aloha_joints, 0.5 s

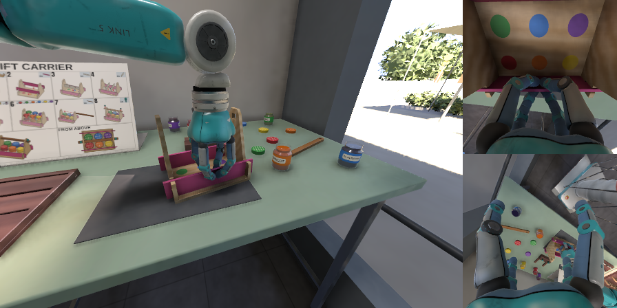R joints 124 87 -92 113 -56 98 141, 362 -318 317, 0 0 -100, 0 100 0, 126, tips 0 -73 123, 72 0 123, 0 72 123, -72 0 123. L joints 86 18 -79 81 -94 83 54, 434 -13 22, -2 1 -100, 90 -44 -2, 5, tips 0 9 121, 9 0 122, 0 -9 122, -9 0 122. Torso joints 395. Base. Head -8 27. Camera 167 -13 200, 88 -12 -45, -14 -99 0
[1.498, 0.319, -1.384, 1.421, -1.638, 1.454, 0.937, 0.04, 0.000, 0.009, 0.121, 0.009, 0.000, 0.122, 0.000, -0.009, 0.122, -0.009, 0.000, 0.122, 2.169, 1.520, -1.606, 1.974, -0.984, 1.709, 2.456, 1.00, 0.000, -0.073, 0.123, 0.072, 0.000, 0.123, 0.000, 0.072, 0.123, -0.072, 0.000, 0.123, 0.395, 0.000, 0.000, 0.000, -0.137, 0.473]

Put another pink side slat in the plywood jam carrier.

[1.502, 0.315, -1.385, 1.416, -1.632, 1.461, 0.937, 0.14, 0.000, 0.017, 0.121, 0.017, 0.000, 0.122, 0.000, -0.017, 0.123, -0.017, 0.000, 0.122, 2.169, 1.520, -1.606, 1.973, -0.984, 1.710, 2.456, 1.00, 0.000, -0.073, 0.123, 0.072, 0.000, 0.123, 0.000, 0.072, 0.123, -0.072, 0.000, 0.123, 0.395, 0.000, 0.000, 0.000, -0.137, 0.473]
